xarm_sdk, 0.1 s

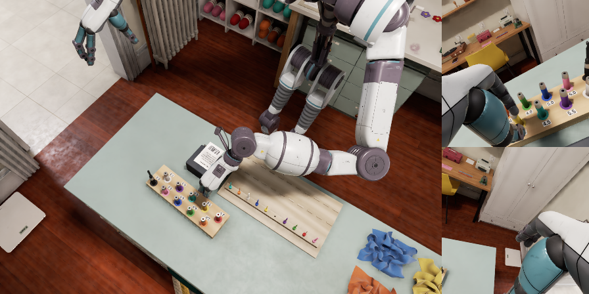R 750 -292 586, 0 0 -100, 98 -20 -1, 119, tips 21 -13 152, 30 130 154, 6 130 155. L 738 86 145, 9 -12 -99, -99 -15 -7, 8, tips 21 -38 153, 23 -79 155, 9 -55 93. Base. Camera 1027 415 1242, -35 -33 -87, -70 72 1
right.set_servo_cartesian([749.9, -291.7, 586.0, -179.7, -0.2, 78.4])
right.set_gripper_position(850)
right.move_thumb(21.4, -13.5, 151.9)
right.move_index(29.9, 129.6, 153.6)
right.move_middle(5.8, 130.3, 154.5)
left.set_servo_cartesian([737.7, 85.5, 145.0, -175.7, -7.5, -82.1])
left.set_gripper_position(58)
left.move_thumb(21.4, -38.2, 153.4)
left.move_index(23.3, -78.6, 155.0)
left.move_middle(8.9, -54.7, 93.4)
base.move(0.0, 0.0, 0.0)

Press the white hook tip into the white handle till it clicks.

right.set_servo_cartesian([749.9, -291.5, 586.0, -179.7, -0.1, 78.4])
right.move_thumb(21.3, -13.4, 152.0)
right.move_middle(5.7, 130.2, 154.5)
left.set_servo_cartesian([692.1, 138.6, 137.9, -176.2, -7.1, -81.6])
left.move_thumb(21.4, -37.8, 153.5)
left.move_index(23.1, -78.6, 155.0)
left.move_middle(8.8, -54.6, 93.0)
